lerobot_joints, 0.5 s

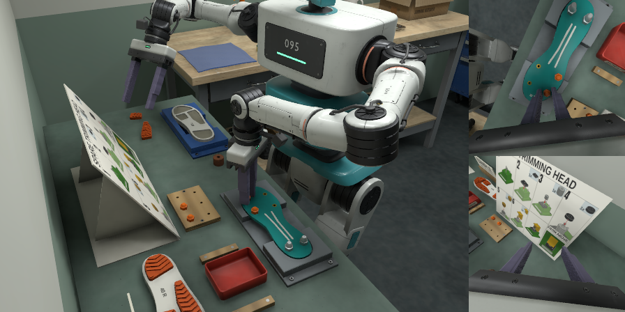R joints 46 87 -33 134 -98 69 28, 437 -301 193, 54 19 -82, 34 -94 0, 76. L joints 90 28 -100 118 -95 81 -155, 348 72 43, 0 0 -100, 91 41 0, 25. Torso joints 379. Base. Camera 873 688 702, -51 -65 -55, -78 62 -1
{"right_j1.pos": 46.0, "right_j2.pos": 87.5, "right_j3.pos": -33.3, "right_j4.pos": 133.9, "right_j5.pos": -98.3, "right_j6.pos": 69.1, "right_j7.pos": 27.7, "right_grip.pos": 60, "left_j1.pos": 89.8, "left_j2.pos": 27.8, "left_j3.pos": -99.9, "left_j4.pos": 118.3, "left_j5.pos": -94.9, "left_j6.pos": 81.3, "left_j7.pos": -154.8, "left_grip.pos": 19, "t1.pos": 379.2, "forward.pos": 0.0, "left.pos": 0.0, "turn_left.pos": 0.0}

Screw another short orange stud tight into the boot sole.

{"right_j1.pos": 45.9, "right_j2.pos": 87.5, "right_j3.pos": -33.4, "right_j4.pos": 133.9, "right_j5.pos": -98.3, "right_j6.pos": 69.0, "right_j7.pos": 27.7, "right_grip.pos": 60, "left_j1.pos": 87.5, "left_j2.pos": 28.0, "left_j3.pos": -97.6, "left_j4.pos": 118.3, "left_j5.pos": -96.2, "left_j6.pos": 83.4, "left_j7.pos": -89.2, "left_grip.pos": 19, "t1.pos": 379.6, "forward.pos": -0.1, "left.pos": 0.0, "turn_left.pos": 0.0}
